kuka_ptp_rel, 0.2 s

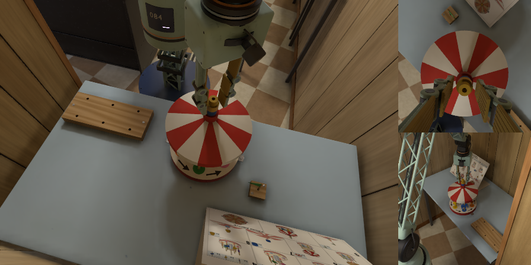R joints -28 32 110 0 38 168, 654 338 286, 0 0 -100, 65 -76 0, 46. Torso joints 150. Camera 994 367 733, -48 -8 -88, -25 97 5

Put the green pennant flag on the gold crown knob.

PTP_REL {A1 0.00, A2 -0.19, A3 -0.05, A4 0.00, A5 0.23, A6 -0.52}
